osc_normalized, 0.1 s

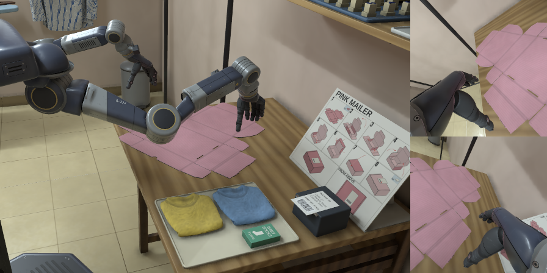R 635 -441 947, -8 -3 -100, 94 32 -9, 96, tips 15 -12 123, 21 106 124, 4 106 125, -13 107 122, -28 104 102. L 594 37 946, -9 2 -100, -98 16 9, 96, tips 15 12 123, 21 -106 124, 4 -106 125, -13 -107 122, -28 -104 102. Base. Camera -420 -1181 1596, 66 57 -49, 67 -74 5

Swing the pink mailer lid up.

[0.000, 0.000, -0.062, 0.000, 0.000, 0.000, -1.00, 0.000, 0.000, 0.000, 0.000, 0.000, 0.000, 0.000, 0.000, 0.000, 0.000, 0.000, 0.000, 0.000, 0.000, 0.000, 0.001, -0.001, -0.061, 0.000, 0.000, 0.000, -1.00, 0.000, 0.000, 0.000, 0.000, 0.000, 0.000, 0.000, 0.000, 0.000, 0.000, 0.000, 0.000, 0.000, 0.000, 0.000, 0.000, 0.000, 0.000]
